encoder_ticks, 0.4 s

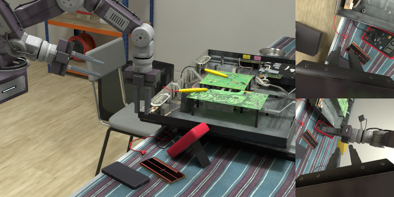R joints -64 33 121 40 -50 53, 408 244 337, 79 52 -32, 6 45 89, 26. L joints 19 53 71 0 56 -99, 511 345 181, 0 0 -100, 99 17 0, 25. Torso joints 702. Camera 1307 -957 866, -47 79 -39, 86 52 1
1314,2421,3422,2500,1479,2650,26,2264,2650,2851,2045,2689,921,25,702

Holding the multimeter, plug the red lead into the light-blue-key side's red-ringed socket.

1314,2420,3422,2501,1480,2649,26,2265,2651,2849,2045,2690,921,25,672
